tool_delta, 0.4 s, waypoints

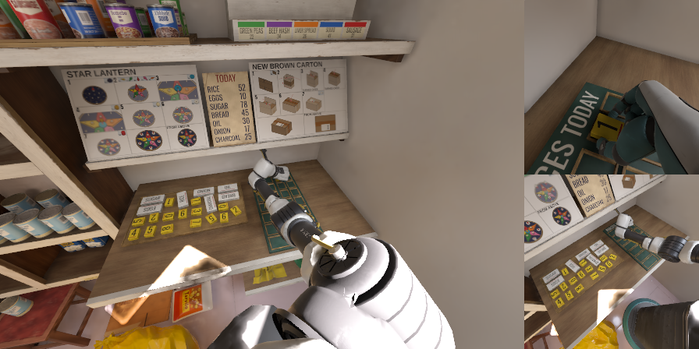R 90 632 729, -9 88 46, 97 -2 23, 19, tips 15 24 124, 14 71 126, 6 45 63, -10 42 56, -22 41 51. Base. Head -45 40. Camera 660, 0 65 76, 100 0 0

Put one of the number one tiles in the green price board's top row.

R499500502500499500505t500497500i500503500m500500500r500500500l501500500 B500500500
